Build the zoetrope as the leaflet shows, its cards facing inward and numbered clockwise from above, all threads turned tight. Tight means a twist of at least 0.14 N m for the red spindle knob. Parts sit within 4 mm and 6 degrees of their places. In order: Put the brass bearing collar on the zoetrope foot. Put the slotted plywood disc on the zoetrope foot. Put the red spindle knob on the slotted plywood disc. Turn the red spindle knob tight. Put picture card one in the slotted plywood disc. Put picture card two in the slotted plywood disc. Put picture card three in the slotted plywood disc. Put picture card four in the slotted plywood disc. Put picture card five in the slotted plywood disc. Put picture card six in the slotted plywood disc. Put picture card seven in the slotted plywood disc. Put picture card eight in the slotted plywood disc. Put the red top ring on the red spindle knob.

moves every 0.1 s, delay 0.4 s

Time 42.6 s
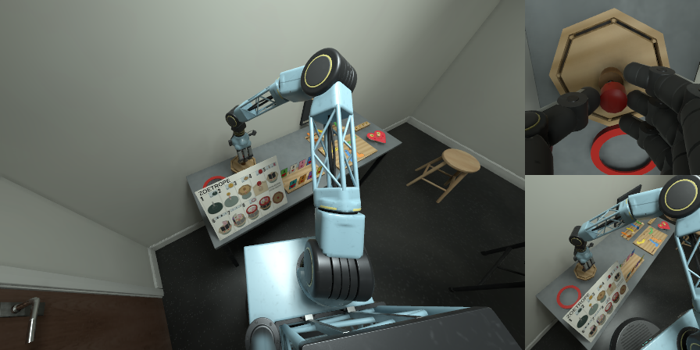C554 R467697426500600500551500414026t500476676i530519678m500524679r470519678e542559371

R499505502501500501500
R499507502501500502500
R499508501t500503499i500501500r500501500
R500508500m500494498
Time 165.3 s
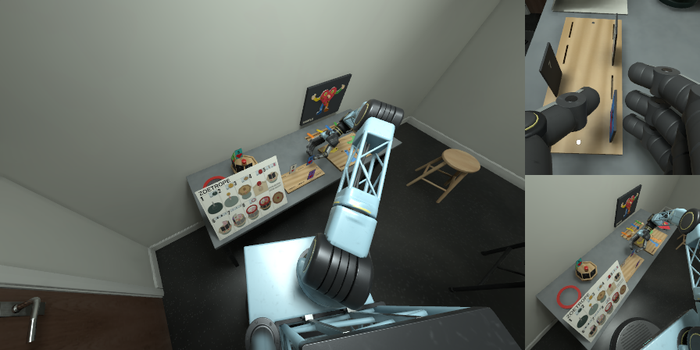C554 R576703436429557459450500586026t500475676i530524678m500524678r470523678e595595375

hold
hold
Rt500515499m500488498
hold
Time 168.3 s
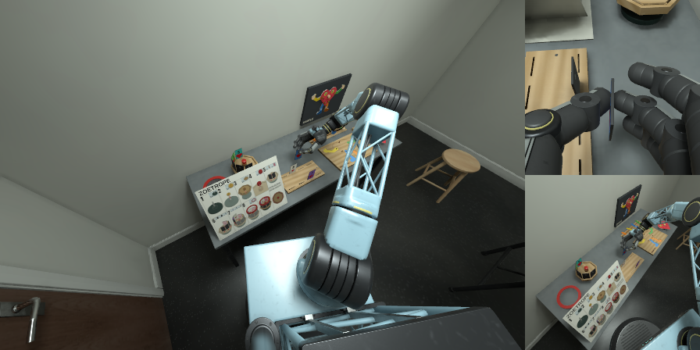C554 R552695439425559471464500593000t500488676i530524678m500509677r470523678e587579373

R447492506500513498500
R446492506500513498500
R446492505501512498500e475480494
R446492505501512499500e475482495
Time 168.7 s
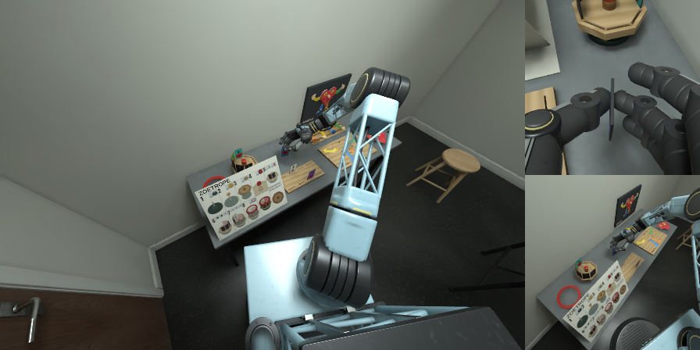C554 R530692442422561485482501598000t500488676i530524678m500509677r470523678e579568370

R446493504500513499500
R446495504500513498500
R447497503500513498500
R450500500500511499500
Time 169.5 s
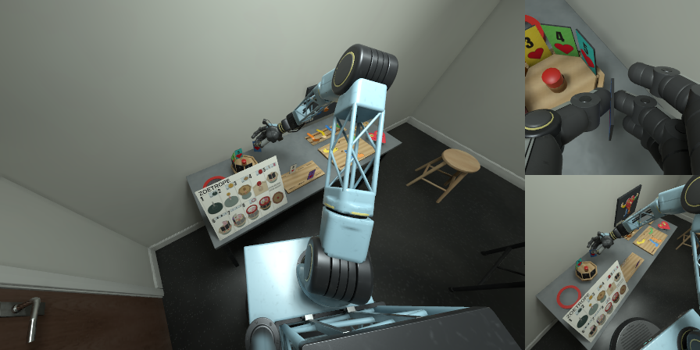C554 R485687446425565512517502598000t500488676i530524678m500509677r470523678e560554366

hold
R500500500
hold
hold
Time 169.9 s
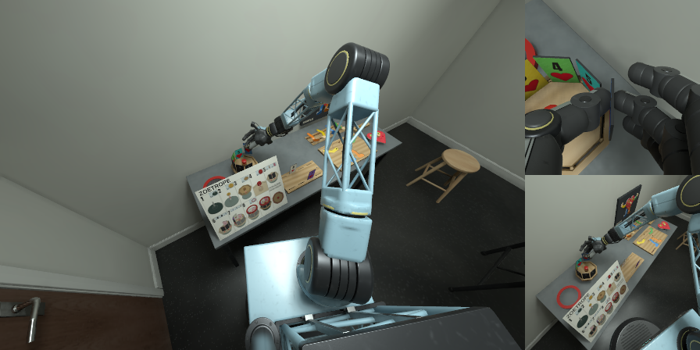C554 R473690443427566517525502597000t500488676i530524678m500509677r470523678e557554367

hold
hold
R501500500
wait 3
R498500499
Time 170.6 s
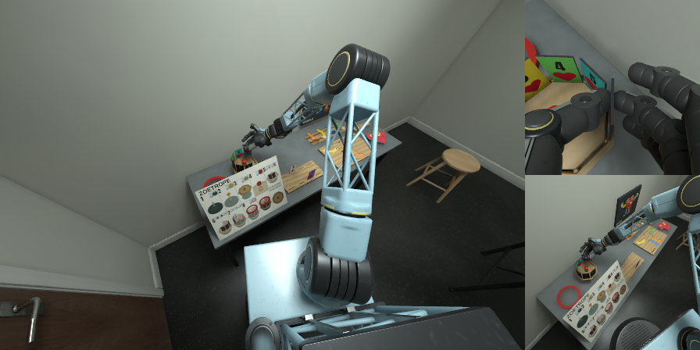C554 R472691443427566518525502597000t500488676i530524678m500509677r470523678e557555368

R496500498500501499500
R496501497
R498502497
R500503498
R500503500
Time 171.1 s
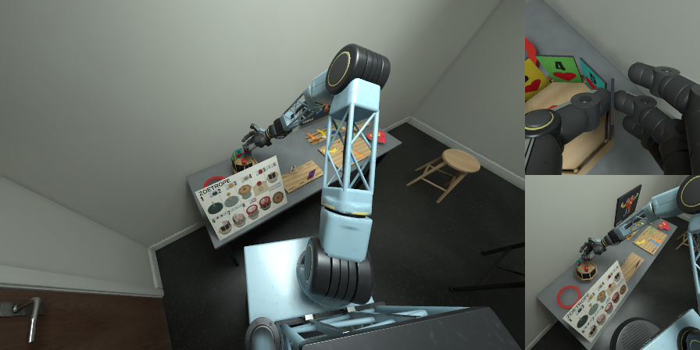C554 R472691442427566518525502597000t500488676i530524678m500509677r470523678e557555368

R499503500
R499503500
R499503500
R498502500500499500500
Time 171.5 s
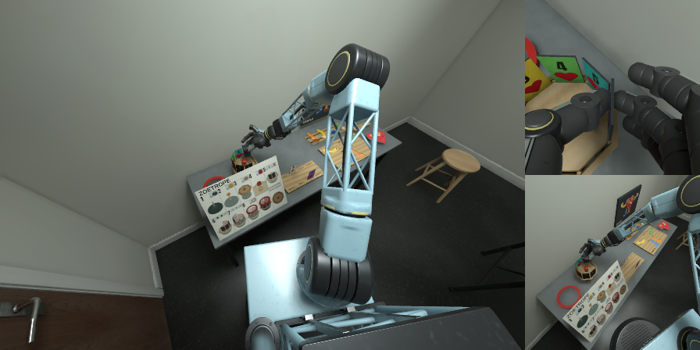C554 R471692441427566518526502597000t500488676i530524678m500509677r470523678e557555368

R497501501500497500500
R496501501500494500500
R496502501500492501500
R497503501501492502500
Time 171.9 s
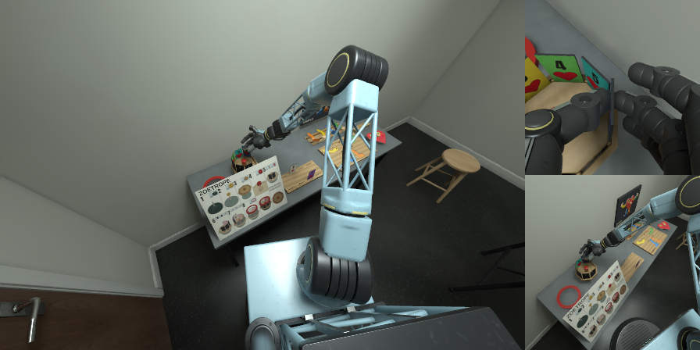C554 R471693442427566518526502597000t500488676i530524678m500509677r470523678e557556368

R498505500501491504500
R498506500501489505500
R497508500501488506500
R495507501501486506500e498523513
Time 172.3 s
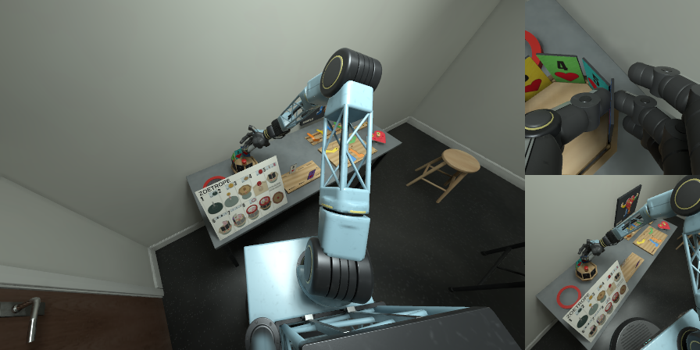C554 R469694442426566512517502598000t500488676i530524678m500509677r470523678e555558370

R493504500501484504500e489522513
R490502500500482502500
R488500499500481500500
R489500499500481500500
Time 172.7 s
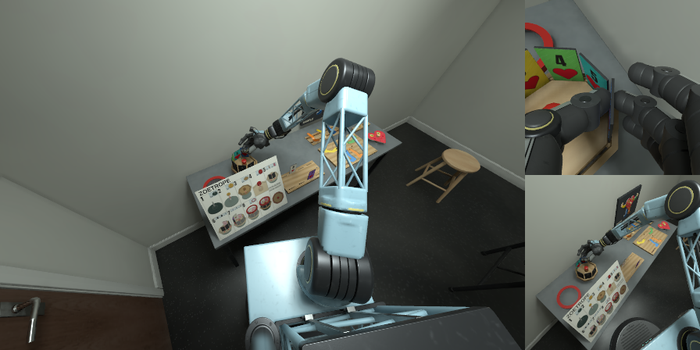C554 R468697442420560501502501600000t500488676i530524678m500509677r470523678e556565374

R488499499500482500500
R488500498499482500500
R491500498500484499500
R493500497500488500500
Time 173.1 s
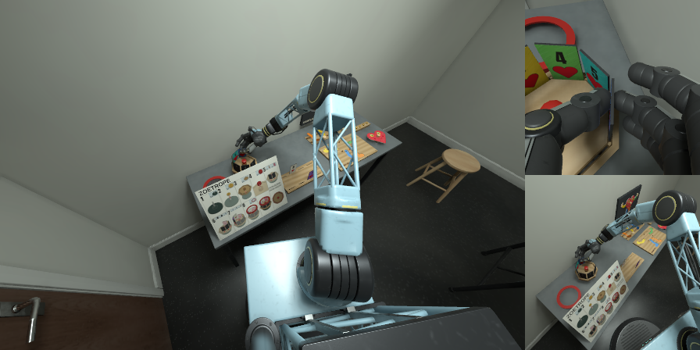C554 R464697441421558480476500597000t500488676i530524678m500509677r470523678e550573379

R496500498500493500500
hold
hold
hold
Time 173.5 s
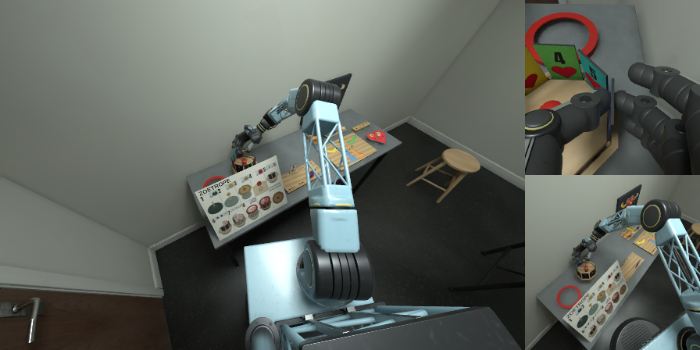C554 R460697440428559462453500589000t500488676i530524678m500509677r470523678e542582383

Rt500501499m500498499
Rt500501500m500499500
Rt500499500m500499500
Ri500501500m500500499r500501500
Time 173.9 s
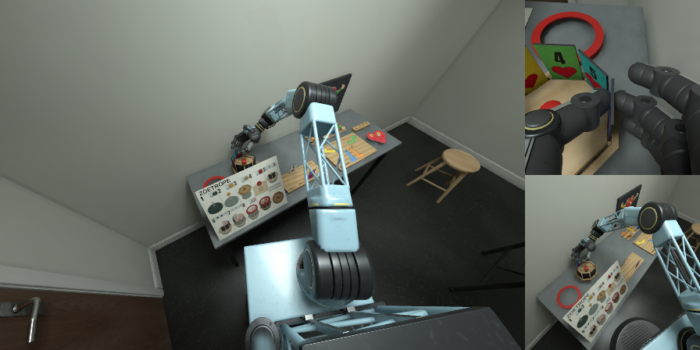C554 R459697440430558459450500587000t500488676i530524678m500509677r470523678e539584384

Ri500502500m500500499r500502500
Rt500499499m500501499
Rt500497500i500504500m500503500r500504500
Rt500490500i500507500m500510500r500507500
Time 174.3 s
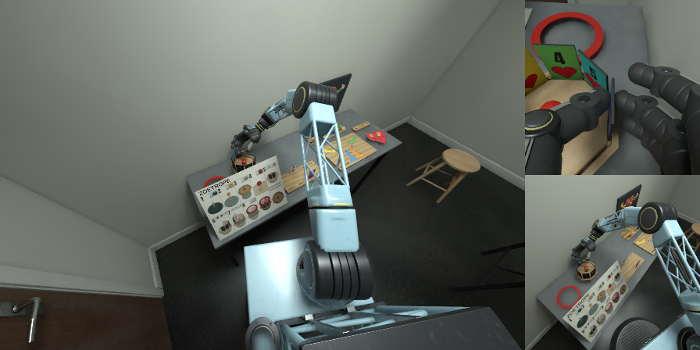C554 R459697440430558459450500587000t500487676i530524678m500511678r470523678e540584384

Rt500486500i500508500m500514501r500509500
Rm500511501r500506500
Rt500493500i500502500r500502500
Ri500499500r500499500
R500498500i500498500r500498500
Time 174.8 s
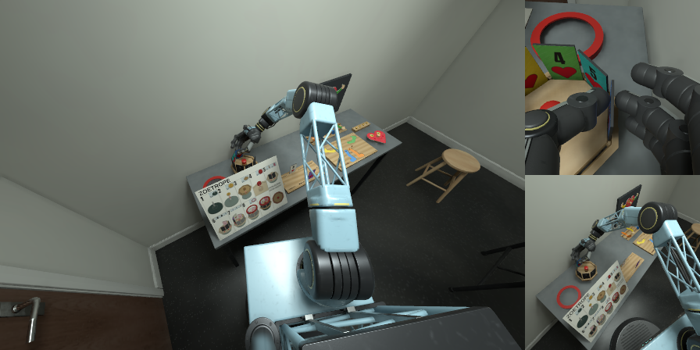C554 R459697440430558459450500587007t500484676i530528678m500514677r470527678e540584384

R500489500i500497500m500501500r500497500
R501478500i500497500r500497500
R504468501i500497500r500497500
R509465503i500497500r500497500
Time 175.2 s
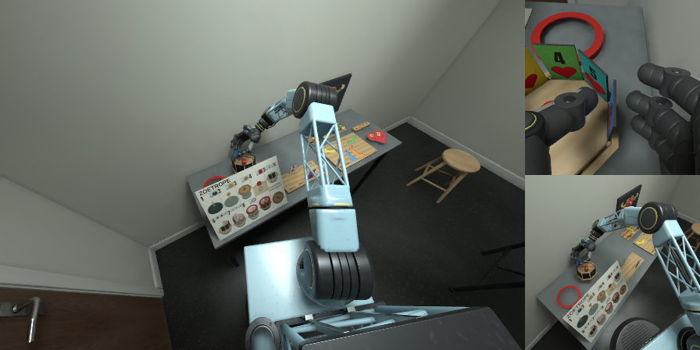C554 R459697440430558459450500587028t500473676i530533678m500524678r470533678e540584384

R519467505i500497500r500497500
R530473504i500497500r500497500
R542482500e519486493
R550491495e523487493
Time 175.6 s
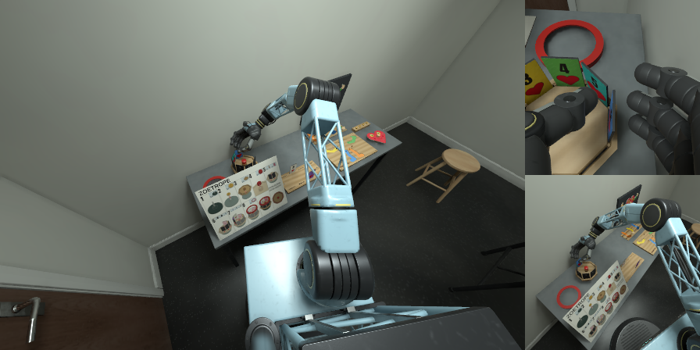C554 R460689440430558459450500587029t500473676i530529678m500525678r470530678e540579382

R553499489e527489493
R554504486e528491493
R554507483e527492493
R553508482e527493493
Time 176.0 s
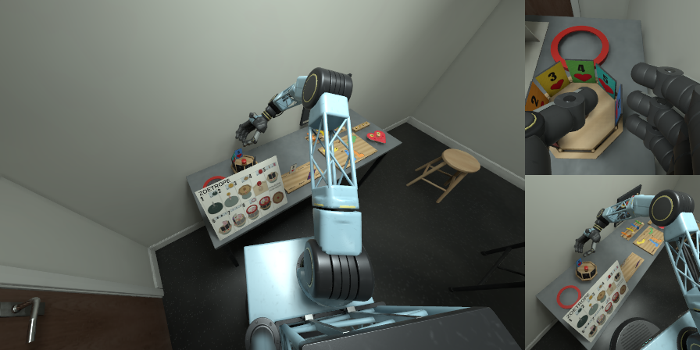C554 R472678441430559460450500587029t500473676i530526678m500525678r470526678e546571378

R552509481e526495493
R552508482499499500500e525497493
R553508483e525498493
R553509483e525499494
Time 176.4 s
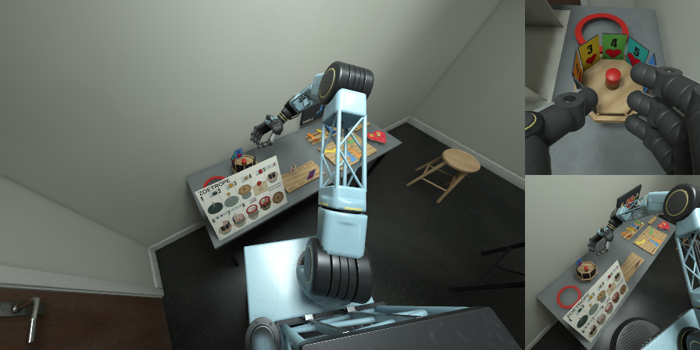C554 R491679437429558460450500587029t500473676i530526678m500525678r470526678e558566375

R553509484e525501494
R552509483500499500500e524502494
R553510483e524503494
R553511483
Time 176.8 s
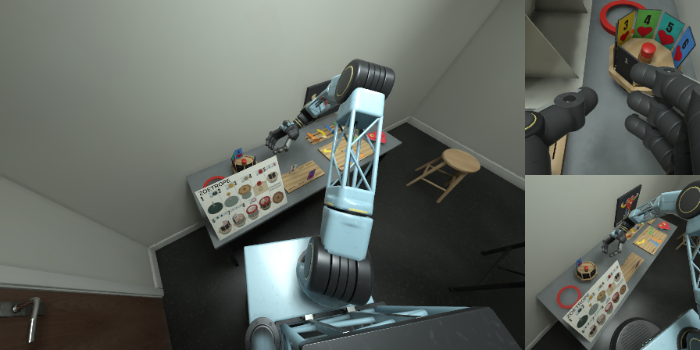C554 R515682428429558459450500587029t500473676i530526678m500525678r470526678e569564371

R552513482
R550514481
R550515480
R548517480
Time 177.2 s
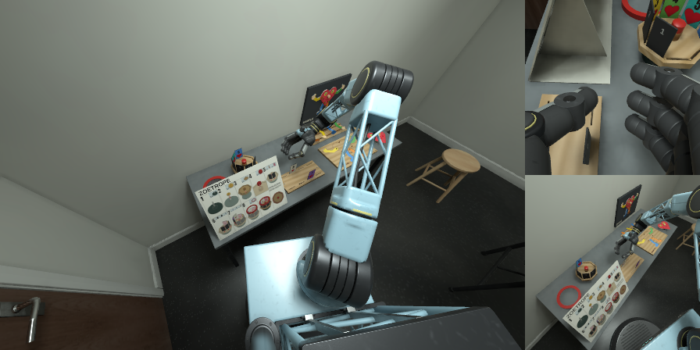C554 R537687421429558459450499586029t500473676i530526678m500525678r470526678e579564368

R542521482
R533523485499499500500
R519523491
R508523496
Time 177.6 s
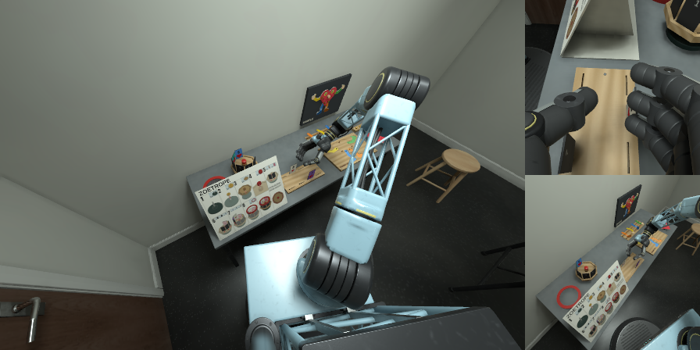C554 R558692414429558459450499586029t500473676i530526678m500525678r470526678e590567365

R501521499
R500520500
R500512500
hold
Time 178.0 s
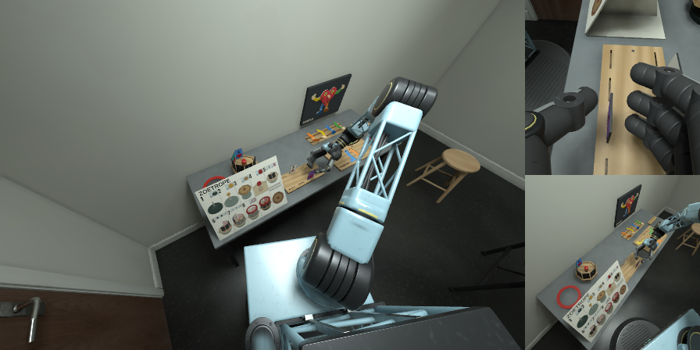C554 R572701407429557459449500586029t500473676i530526678m500525678r470526678e598574365

hold
hold
Rt500511500m500491501
Rt500517499m500490499
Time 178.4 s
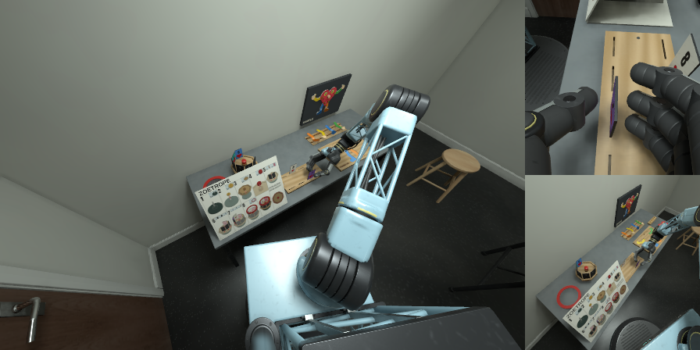C554 R573709407429557458449500586029t500473676i530526678m500525678r470526678e599579367

Rm500489499
Rm500487497
Rm500489498
hold
